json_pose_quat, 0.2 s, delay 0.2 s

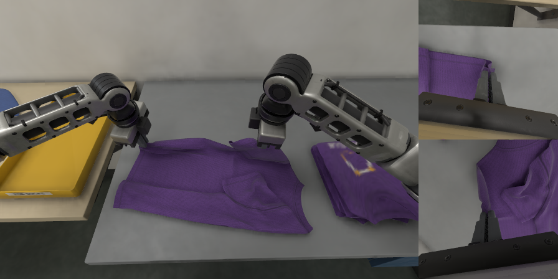R 447 -134 917, 20 -4 -98, -96 18 -20, 3. L 503 194 852, 20 -3 -98, 96 -19 20, 4. Base. Head 0 49. Camera 118 0 1302, 66 0 -75, 0 -100 0
{"right": {"position": [0.447, -0.134, 0.917], "rotation": [0.062, -0.635, 0.766, -0.080], "gripper": 0.003}, "left": {"position": [0.503, 0.194, 0.852], "rotation": [0.077, 0.767, 0.634, 0.066], "gripper": 0.004}, "base": [0.000, 0.000, 0.000], "head": [0.001, 0.850]}

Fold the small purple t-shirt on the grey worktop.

{"right": {"position": [0.415, -0.130, 0.912], "rotation": [0.085, -0.632, 0.763, -0.105], "gripper": 0.000}, "left": {"position": [0.492, 0.198, 0.851], "rotation": [0.104, 0.764, 0.631, 0.085], "gripper": 0.000}, "head": [-0.001, 0.849]}
